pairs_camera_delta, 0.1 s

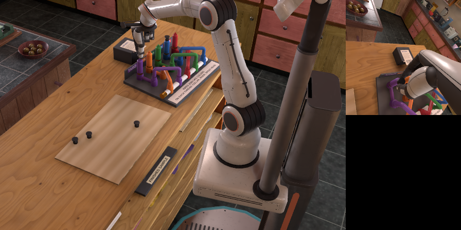R -153 -287 1936, -2 80 61, -29 -59 76, 6, tips 21 47 177, 22 85 178, 10 64 89, -14 61 80, -31 59 73. Base. Camera 1234, 5 -75 -65

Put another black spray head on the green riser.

position x=+26 y=-38 z=+26 rotation rx=+0.5 ry=+0.1 rz=+0.1 grip=-6 thumb thumb_x=+1 thumb_y=+13 thumb_z=-4 index index_x=+1 index_y=-12 index_z=-3 middle middle_x=+0 middle_y=+0 middle_z=+0 ring ring_x=-1 ring_y=+0 ring_z=+0 little little_x=+1 little_y=+0 little_z=+1 | base forward=+0 left=+0 turn_left=+0.0
